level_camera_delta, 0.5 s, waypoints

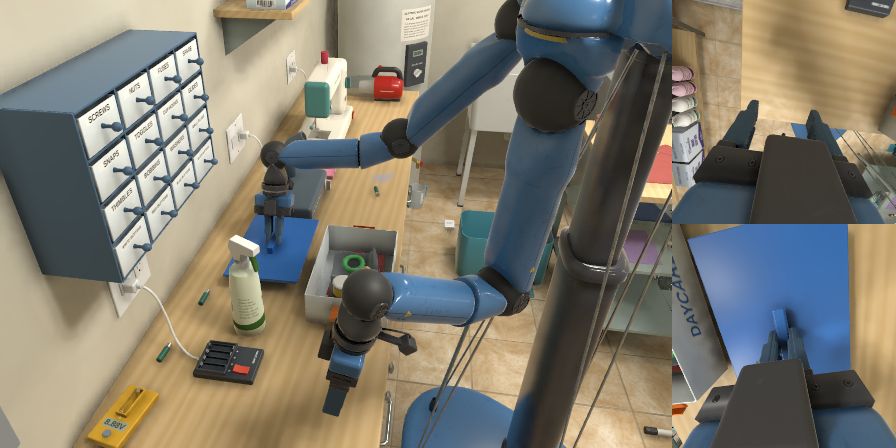R -169 818 1159, -5 96 -29, -99 0 16, 15. L -2 733 597, -20 98 4, 19 0 98, 70. Base. Camera 884, 0 55 83, 100 0 0

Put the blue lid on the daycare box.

R544426474499500500485 L501500499500499500500 B500500500
